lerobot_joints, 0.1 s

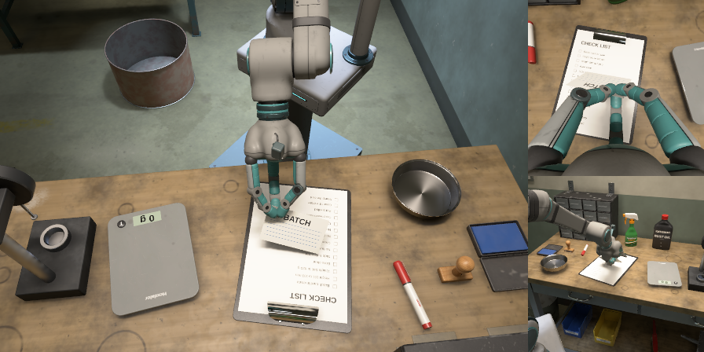R joints -40 -7 27 104 8 16 109, 536 354 994, 47 44 -77, 32 -89 -32, 0, tips 0 -9 179, 7 4 179, -10 6 178. Camera 850 589 1695, -42 -36 -83, -64 77 -1
{"j1.pos": -39.7, "j2.pos": -7.0, "j3.pos": 26.6, "j4.pos": 104.4, "j5.pos": 8.0, "j6.pos": 16.1, "j7.pos": 109.4, "grip.pos": 0, "thumb_x.pos": 0.0, "thumb_y.pos": -9.2, "thumb_z.pos": 178.7, "index_x.pos": 7.1, "index_y.pos": 4.1, "index_z.pos": 178.6, "middle_x.pos": -9.6, "middle_y.pos": 5.9, "middle_z.pos": 178.4}

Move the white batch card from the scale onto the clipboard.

{"j1.pos": -41.1, "j2.pos": -6.5, "j3.pos": 27.3, "j4.pos": 105.3, "j5.pos": 6.1, "j6.pos": 13.8, "j7.pos": 112.4, "grip.pos": 0, "thumb_x.pos": 0.0, "thumb_y.pos": -1.7, "thumb_z.pos": 174.6, "index_x.pos": -2.5, "index_y.pos": -1.8, "index_z.pos": 172.2, "middle_x.pos": 0.5, "middle_y.pos": 0.5, "middle_z.pos": 172.3}
